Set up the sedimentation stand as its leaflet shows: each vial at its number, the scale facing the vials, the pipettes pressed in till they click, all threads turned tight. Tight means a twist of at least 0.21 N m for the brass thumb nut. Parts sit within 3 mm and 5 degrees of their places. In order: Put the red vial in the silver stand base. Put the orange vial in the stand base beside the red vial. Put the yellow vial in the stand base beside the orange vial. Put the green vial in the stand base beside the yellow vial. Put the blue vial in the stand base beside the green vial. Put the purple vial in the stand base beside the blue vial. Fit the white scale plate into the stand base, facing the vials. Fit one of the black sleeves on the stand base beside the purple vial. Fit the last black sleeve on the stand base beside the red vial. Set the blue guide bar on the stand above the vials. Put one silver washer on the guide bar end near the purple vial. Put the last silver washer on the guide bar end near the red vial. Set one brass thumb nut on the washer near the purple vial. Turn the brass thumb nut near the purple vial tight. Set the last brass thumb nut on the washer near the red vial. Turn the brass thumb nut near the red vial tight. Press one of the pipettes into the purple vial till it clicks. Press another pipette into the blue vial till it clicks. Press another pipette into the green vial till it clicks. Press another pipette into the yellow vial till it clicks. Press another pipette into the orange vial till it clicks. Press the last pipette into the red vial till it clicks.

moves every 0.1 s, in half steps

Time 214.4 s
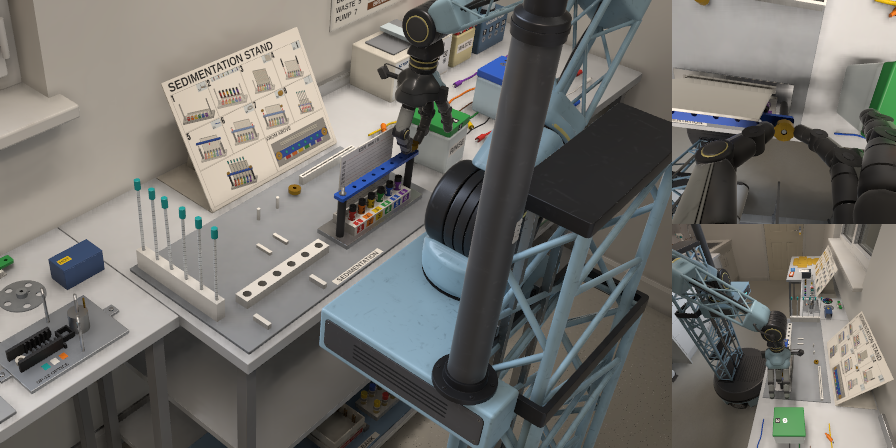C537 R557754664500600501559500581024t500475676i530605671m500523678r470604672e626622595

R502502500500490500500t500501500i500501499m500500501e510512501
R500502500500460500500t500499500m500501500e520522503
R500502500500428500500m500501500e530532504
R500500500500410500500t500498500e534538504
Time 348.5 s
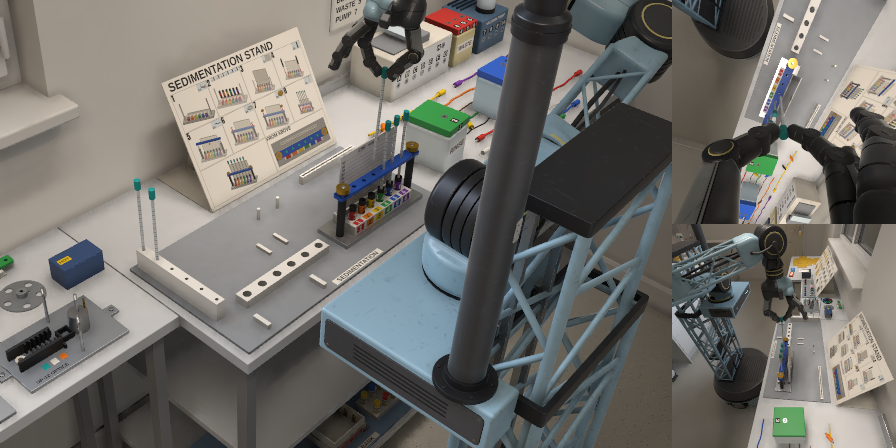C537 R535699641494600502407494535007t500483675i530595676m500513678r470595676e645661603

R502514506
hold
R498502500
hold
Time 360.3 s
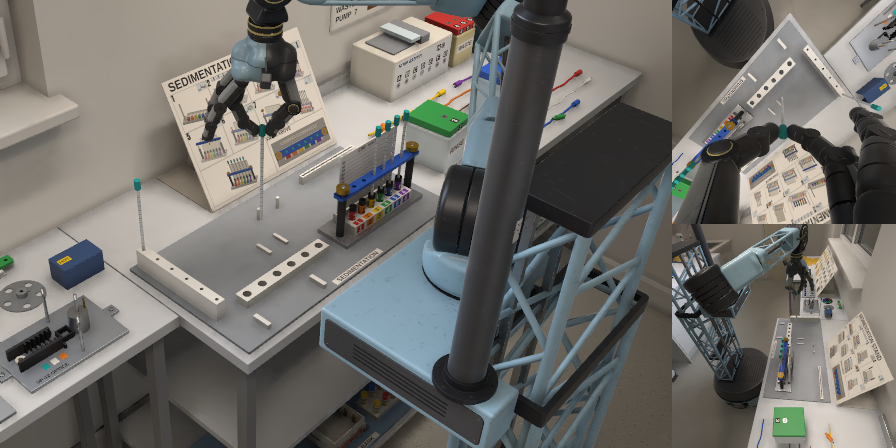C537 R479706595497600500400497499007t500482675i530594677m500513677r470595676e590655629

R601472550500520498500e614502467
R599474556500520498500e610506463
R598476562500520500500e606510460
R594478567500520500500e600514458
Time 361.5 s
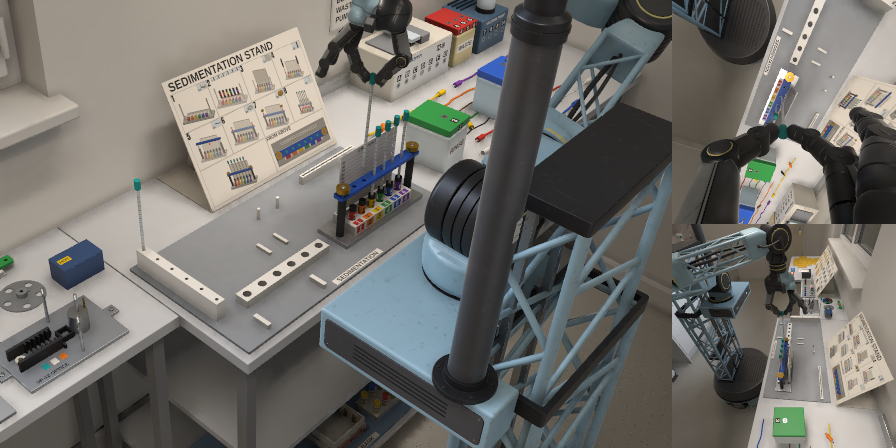C537 R529698634496600500406497535007t500482675i530594677m500513677r470595676e641651602

R509518512
R502512504
hold
R500502498
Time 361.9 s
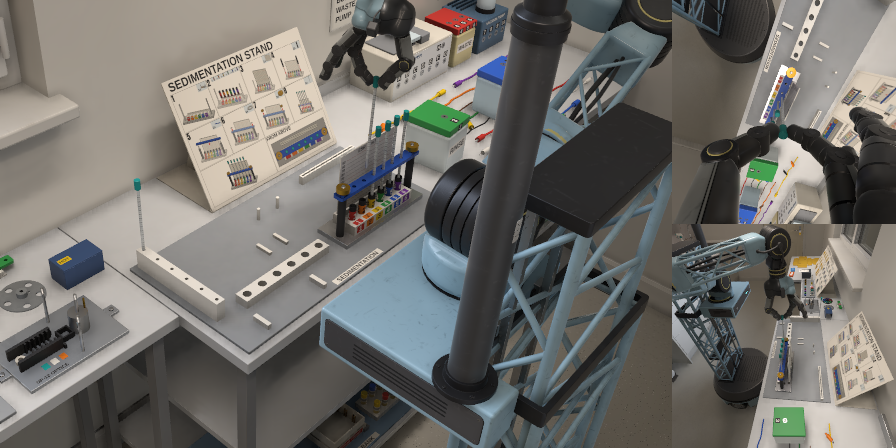C537 R530701635496600501407496536007t500482675i530594677m500513677r470595676e642653602

hold
hold
hold
hold
R496502498500500498500
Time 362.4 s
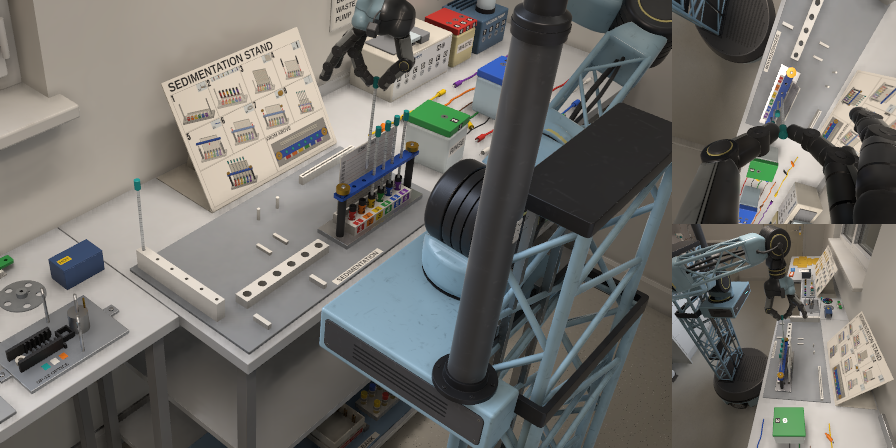C537 R530701635497600501407497536007t500482675i530594677m500513677r470595676e642653602

R494506496
R492508496
R496508496
R498508496
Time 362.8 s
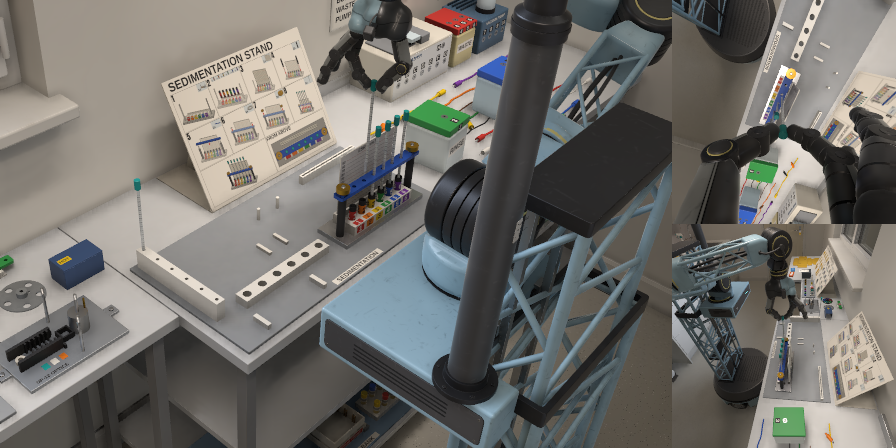C537 R529703634497600501407497536007t500482675i530594677m500513677r470595676e641652603

R498510496
R498510496
R498510496
R500508496
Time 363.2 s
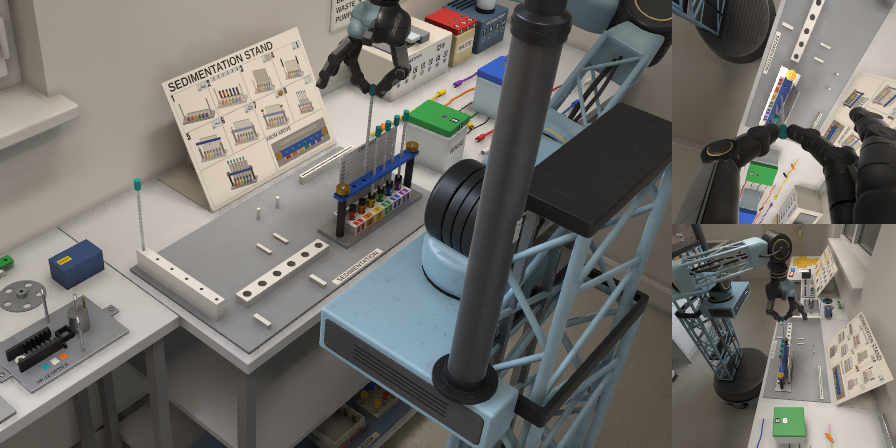C537 R529705634497600501407497536007t500482675i530594677m500513677r470595676e641653603

R500508498
R500510500
R500512500e500510504
R500512500e500510504
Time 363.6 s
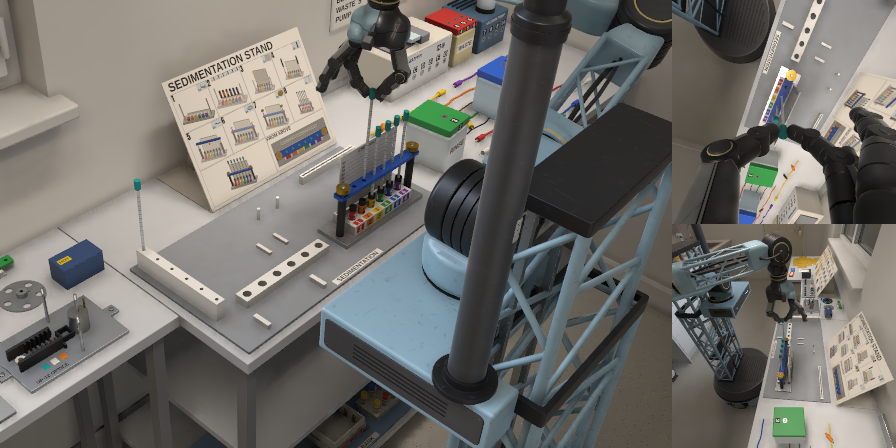C537 R529707634497600501407497536007t500482675i530594677m500513677r470595676e641654603

R500510500e498510504
R500510500
R500510498
R500506500
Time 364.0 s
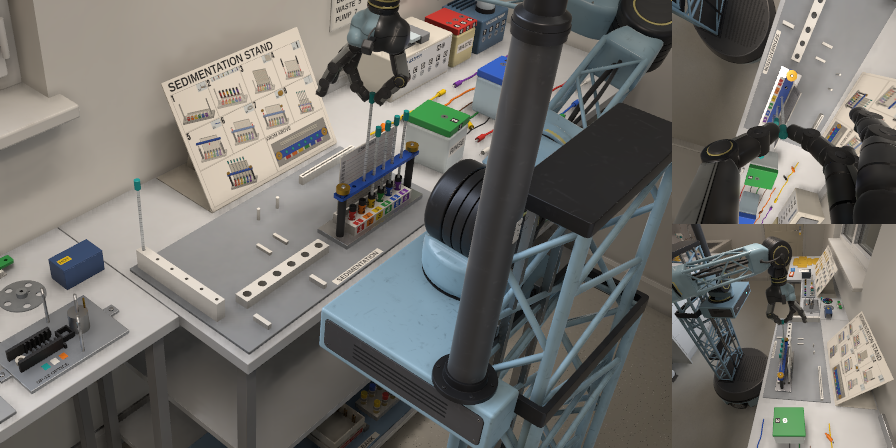C537 R529709634497600501407497536007t500482675i530594677m500513677r470595676e642656603

hold
hold
hold
R500516498t500512495i500501499m500481492
R500534500t500517492m500474487r500501500
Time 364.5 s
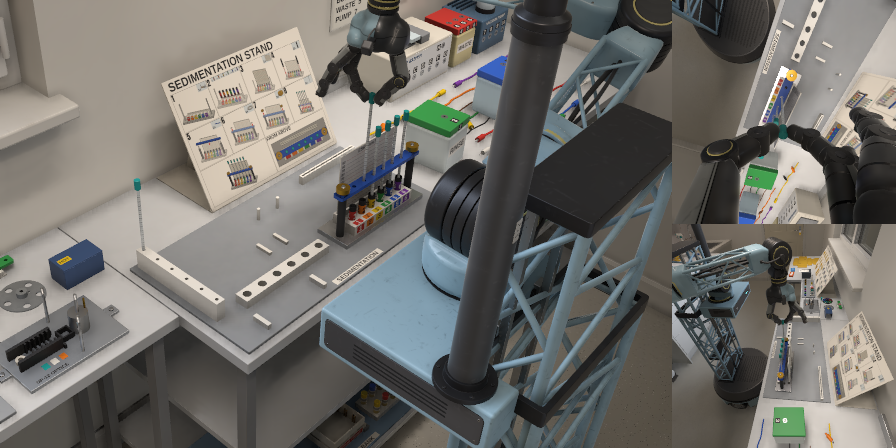C537 R529710634497600501407497536007t500482675i530594676m500513677r470595676e642656603

R500558500t500518492m500473487e504532508
R500570500r500499500e505540510
R500574498e503540510
R500566500e504530506
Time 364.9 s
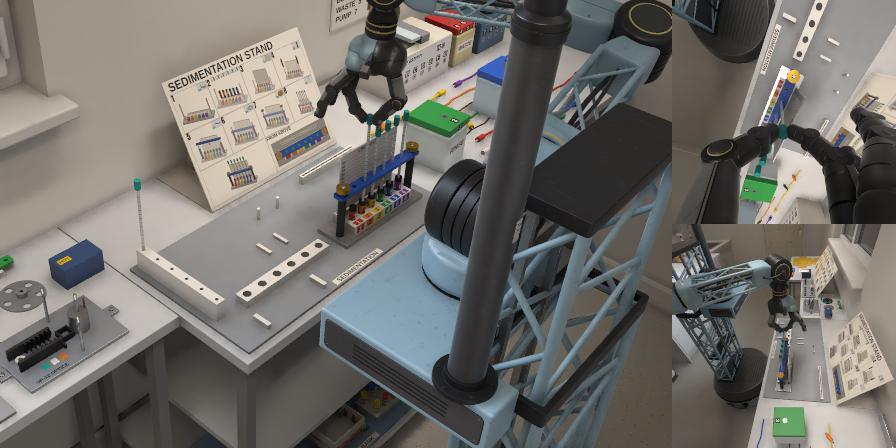C537 R529723634497600500407497536006t500483675i530595676m500512677r470594676e643663605

R500548498e504524504
R500532500e504518502
R500518500e500512502
R500512500e498506502
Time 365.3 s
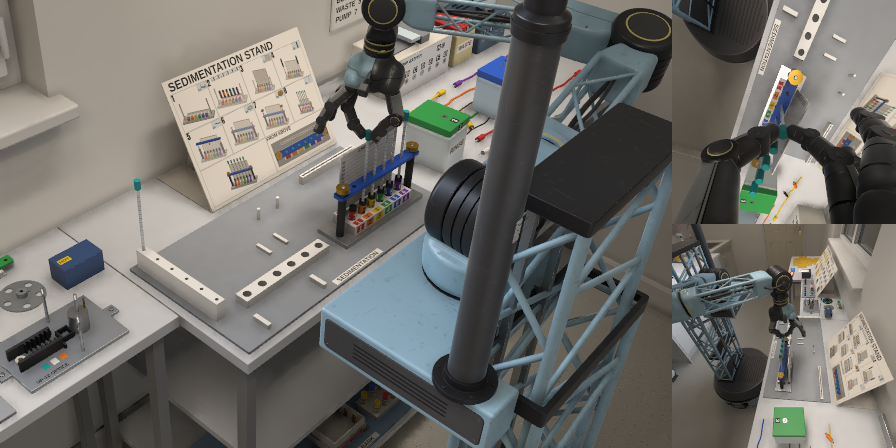C537 R529731634497600501407497536006t500483675i530595676m500512677r470594676e643667606

R500508498e502504500
R500508498e502504500
R500510500e498506502
R500512500e498506502
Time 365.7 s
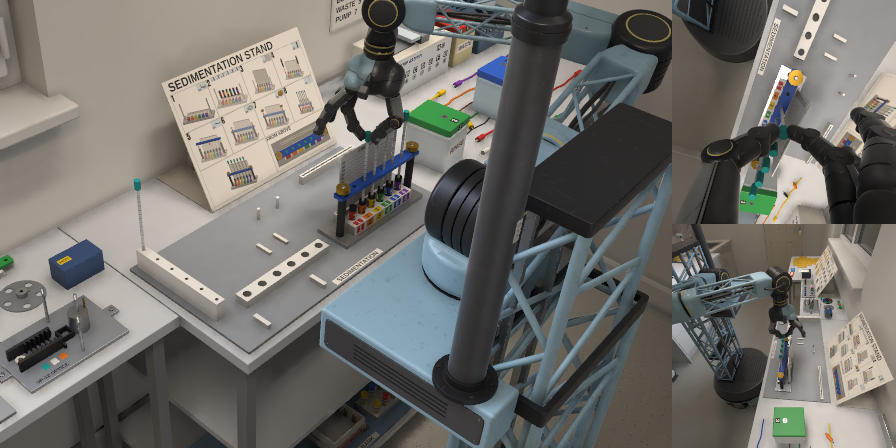C537 R529732634497600501407497536006t500483674i530595676m500512677r470594676e643667606

Re498508502
hold
hold
hold
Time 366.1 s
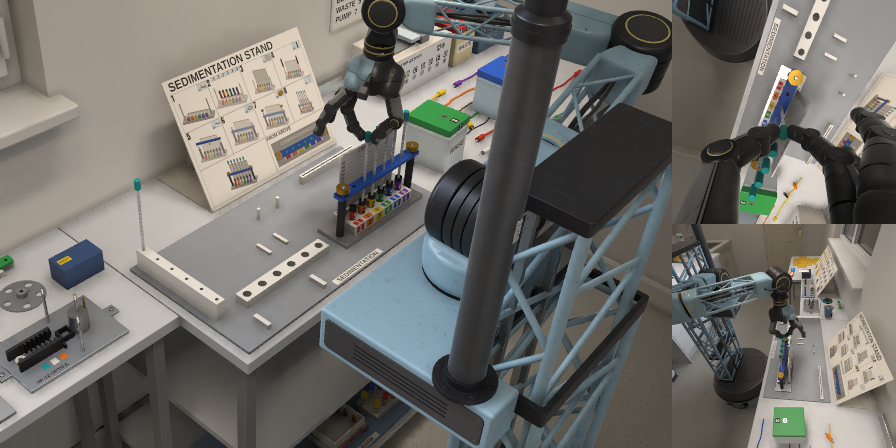C537 R529732634497600501407497536006t500483674i530595676m500513677r470594676e643668606

R500506500t500509497m500486494
R500502500t500501500m500499500
R500500500500498498500t500499500m500501500
R500500500
R500500500500496500500t500499500
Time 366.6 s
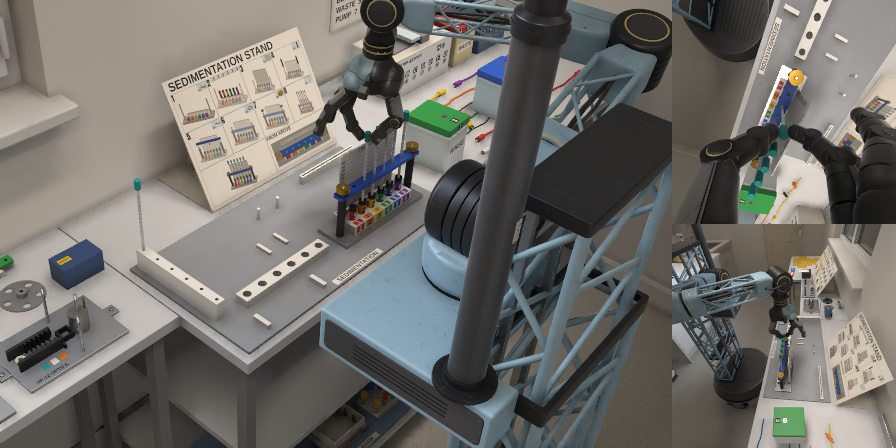C537 R529732634498600501406498535010t500482675i530595676m500515678r470594676e643667606

R502496500t500499500i500502499m500501500r500502499
R502484500t500494500i500504498m500505500r500504498
R498474500t500490501i500514492m500510500r500517491
R494468498t500492501i500517491m500508500r500520489e494482500
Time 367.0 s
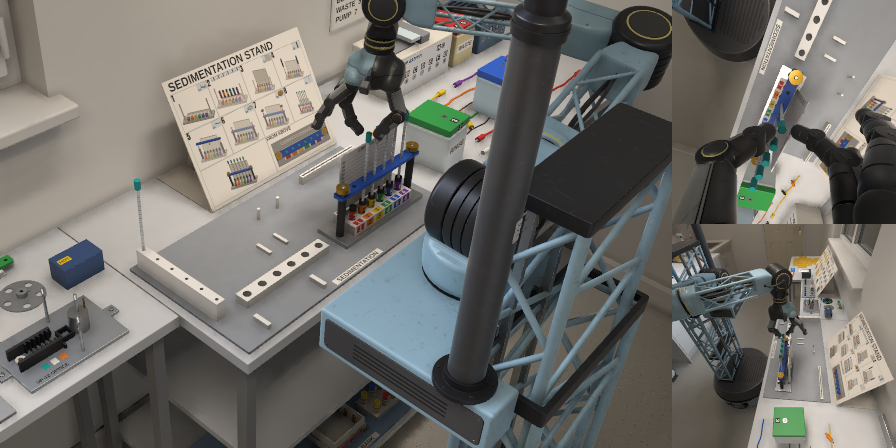C537 R529728634497600501406497534022t500475675i530604671m500521678r470605671e643666605

R488470495500498500500t500496501i500520487r500516490e488488507
R463476486500492500500t500500501i500515489r500513491e469490522
R434484476500488500500i500511492r500510492e446486537
R408492467500484498500r500508494e423484553
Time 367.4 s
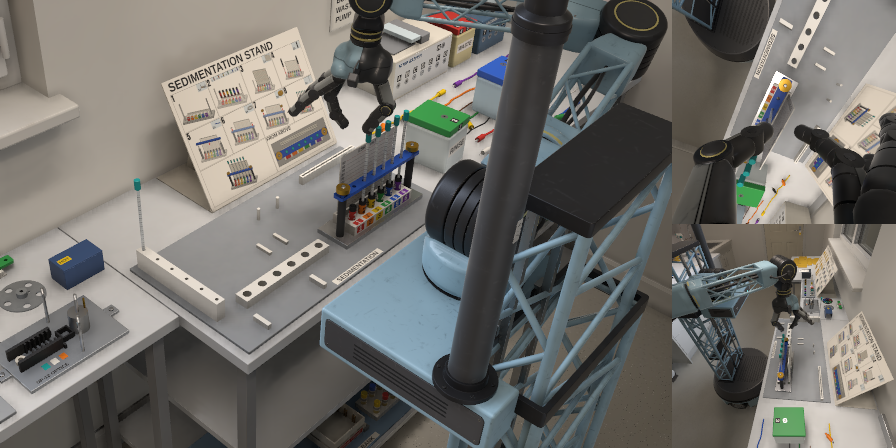C537 R520724630498600501404497529027t500474676i530623658m500524678r470621660e637663609

R396496462500482498500i500503498e409482557
R391498460498482500500e399484556
R389500458498482500500e397492554
R389500458500480500500e393494550
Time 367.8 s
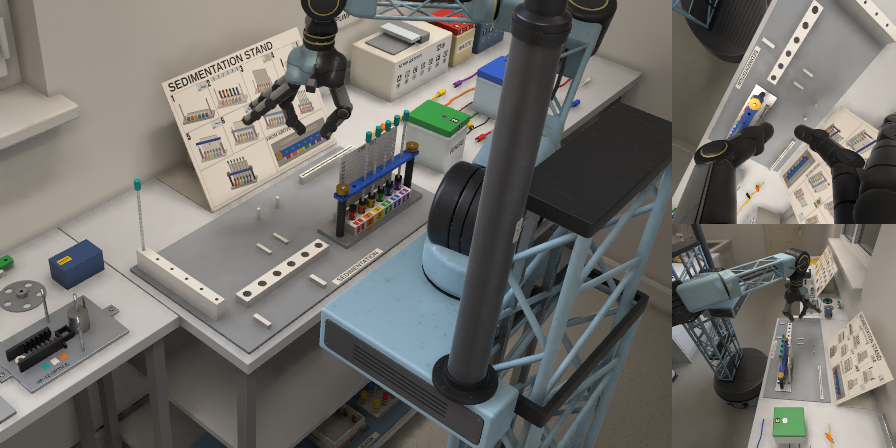C537 R498724622499600500401499516027t500474676i530625657m500524678r470624657e617660621

R389502460500480500500e389498547
R391502460500480500500e388494539
R391502460500482500500e388498535
R389502458500482502500e383496527
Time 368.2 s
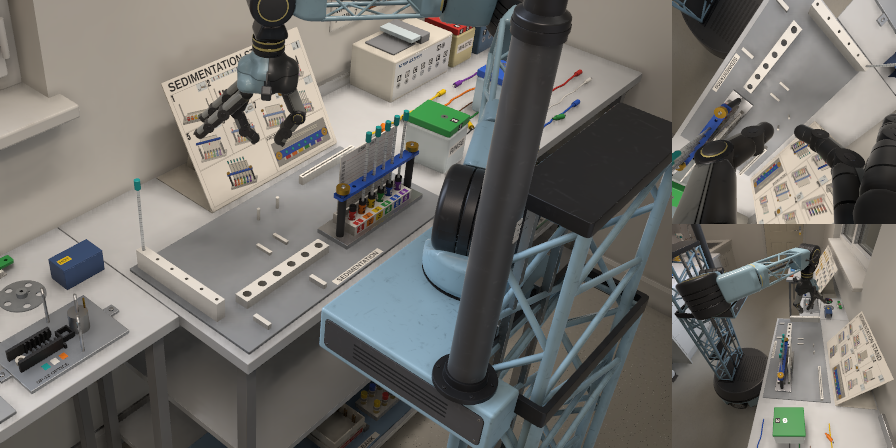C537 R475724614500600500400500502027t500474676i530625657m500524678r470624657e593658629

R389504458500482502500e383502523
R391504458500480500500e383500517
R391504460500480500500e380502511
R389504460500480502500e382504505
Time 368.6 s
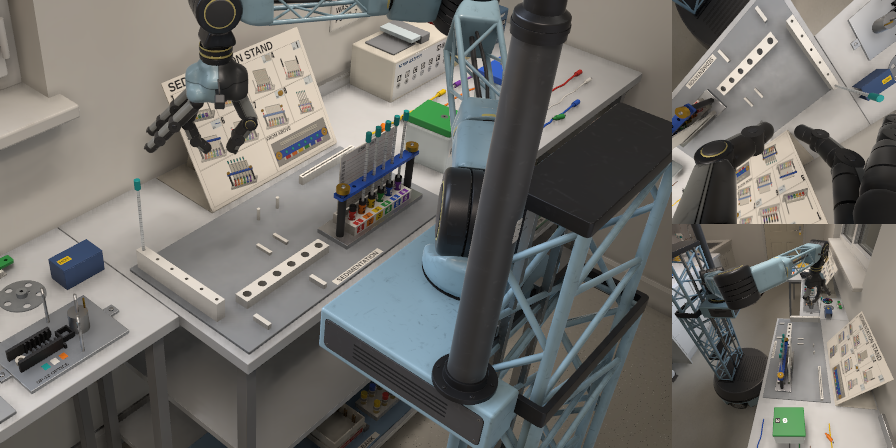C537 R453725605500600500401500488027t500474676i530625657m500524678r470624657e568658632

R389506460500482502500e384510501
R391504460500482502500e383510495
R393504460502482502500e385508489
R402504464502482502500e397510486
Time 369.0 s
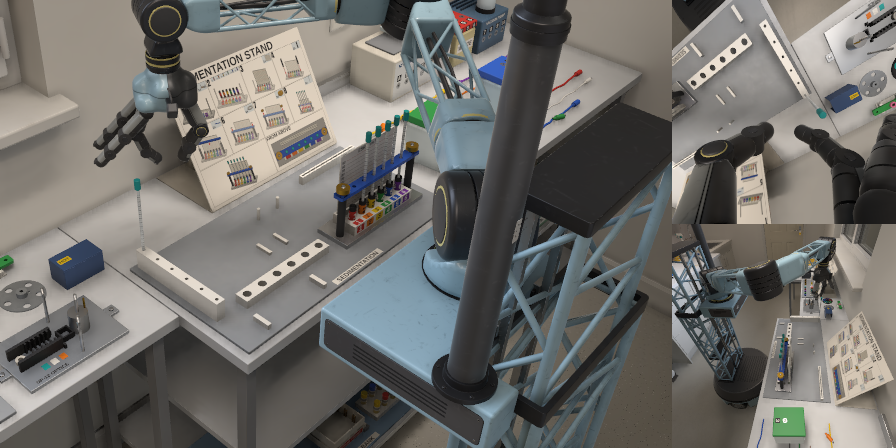C537 R431726597501600500403501476027t500474676i530625657m500524678r470624657e544660631

R414506467500484502500e411508483
R434506476500488502500e433508486
R453508483500492502500e453506489
R475516491e474510496
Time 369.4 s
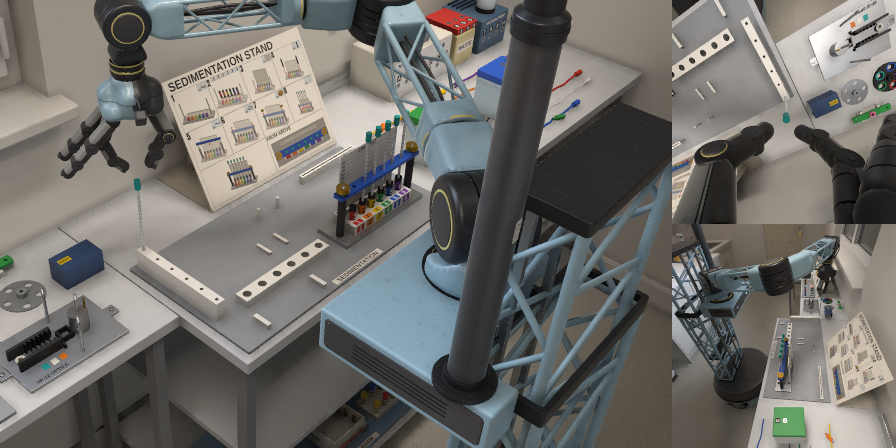C537 R418727592501600500405500468027t500474676i530625657m500524678r470624657e529661628

R492524496e490514501
R500520500
R500510500
R500502500
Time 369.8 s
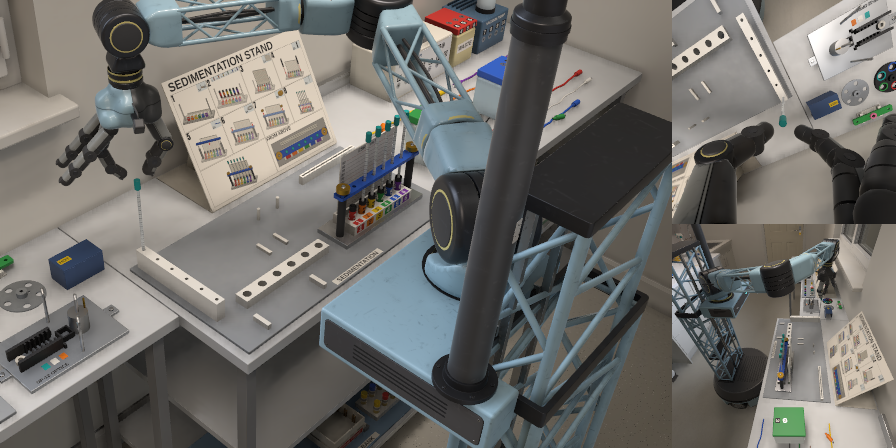C537 R418731592500600500405500468027t500474676i530625657m500524678r470624657e528663628

hold
hold
R502508498t500504500m500497501
R502518496t500506500m500496501
R502526496t500506500m500495500
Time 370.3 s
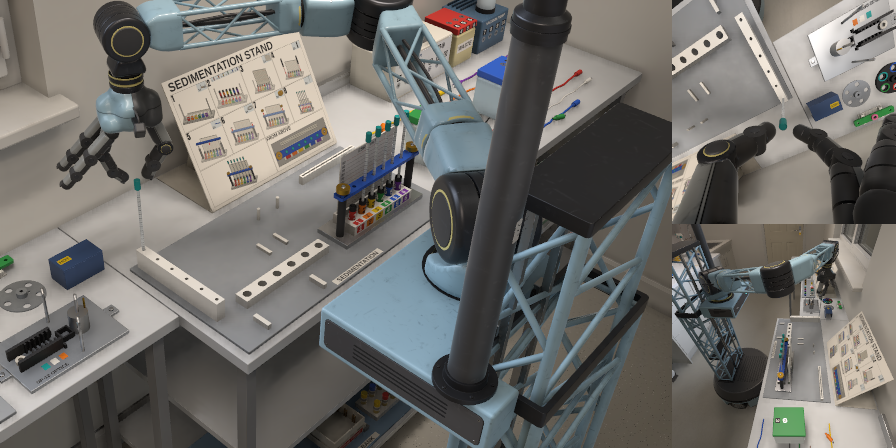C537 R418733591500600500405500468020t500478676i530625657m500522679r470624657e528664628

R502530498t500506500m500494500e496516502
R500524498t500506500m500494500e496516502
R500516500t500506500m500494500e498512502
R500506500t500506500m500494500
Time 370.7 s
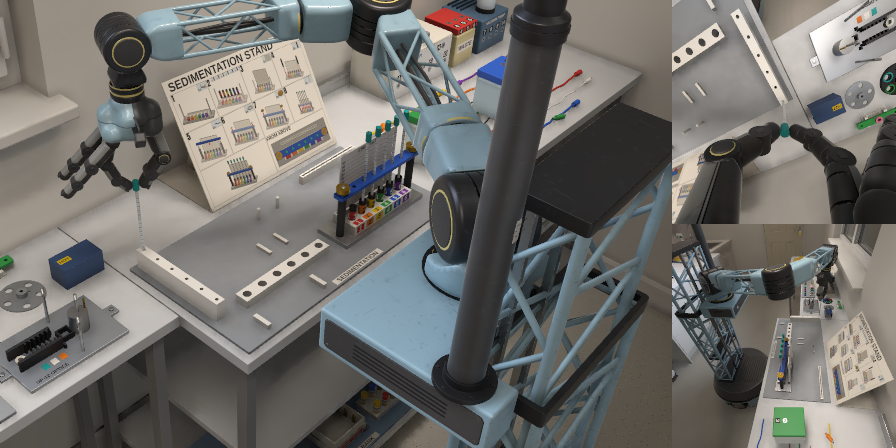C537 R418737591500600500405500468009t500484676i530625657m500516679r470624657e528666629

Rt500503499m500495498
Rt500506497i500497502m500489495r500497502
Rt500510495i500493506m500482492r500493506
Rt500511495i500493506m500482492r500493506
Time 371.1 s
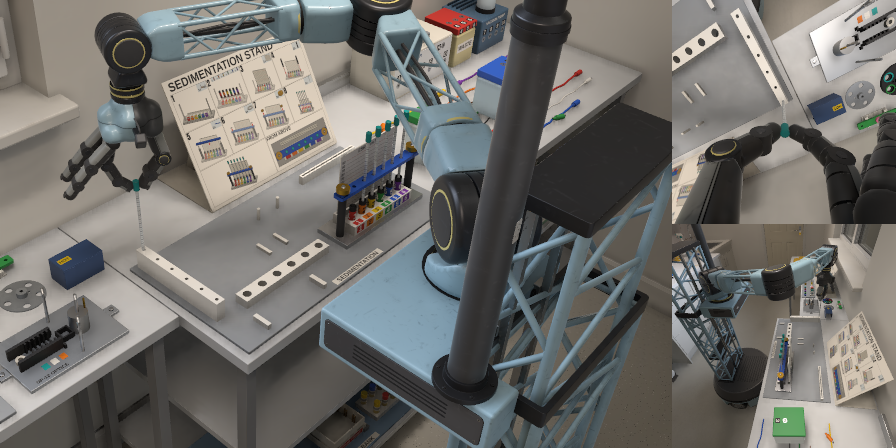C537 R418737591500600500405500468006t500485676i530620661m500515678r470620661e528667629

Rt500512495i500492506m500481492r500492506
Ri500492506r500492506
Ri500492506r500492506
Ri500492505r500492505
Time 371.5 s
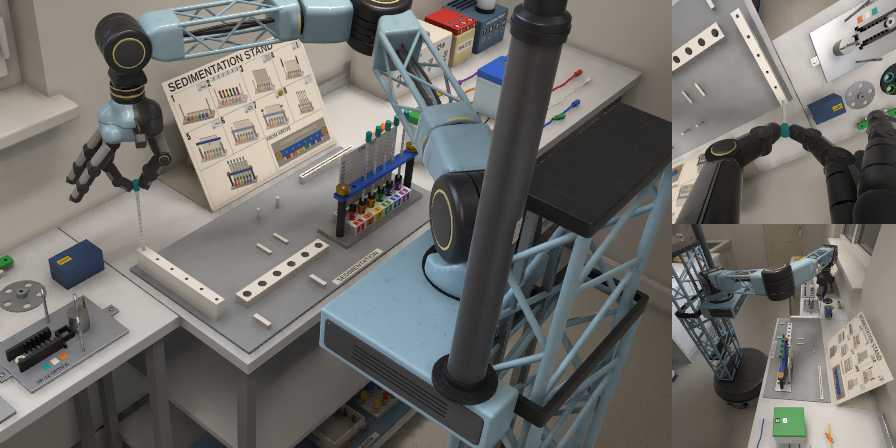C537 R418737591500600500405500468006t500485676i530611668m500515678r470611668e528667629

Ri500492505r500493504
hold
R500492500i500494503r500494503
R500478500r500493503
